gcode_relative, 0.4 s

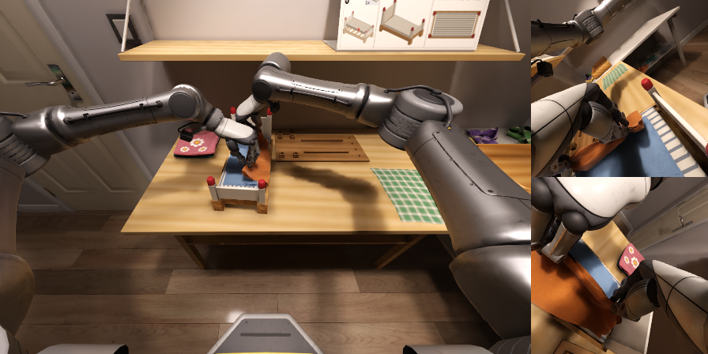R 721 47 920, 29 -18 -94, 7 98 -17, 0, tips 17 40 135, 26 53 135, 7 56 136, -12 51 132. L 564 54 910, 4 -17 -98, 7 98 -17, 0, tips 17 -40 135, 25 -53 135, 7 -52 136, -11 -51 131. Base. Head 0 45. Camera 138 1 1275, 70 0 -71, 0 -100 0

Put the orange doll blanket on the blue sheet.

T1 G91 G1 X1.4 Y12.4 Z-10.2 A-4.8 B0.7 C-0.1 S0.0
T2 G91 G1 X-0.2 Y17.2 Z-6.4 A-5.6 B0.4 C0.0 S0.0
